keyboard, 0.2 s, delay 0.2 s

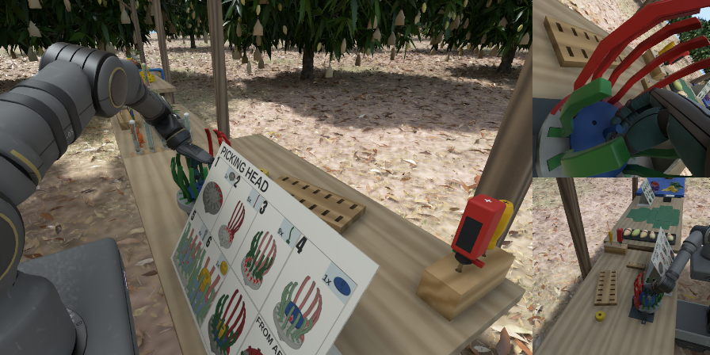R -168 367 685, 0 100 -2, 95 0 -30, 9, tips 13 28 104, 20 50 105, 5 50 105. Base. Camera 479, 0 46 89, 100 0 0

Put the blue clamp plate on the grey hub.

> f1 s1 z2 thumb 0 -11 3 index 1 6 2 middle 1 7 2
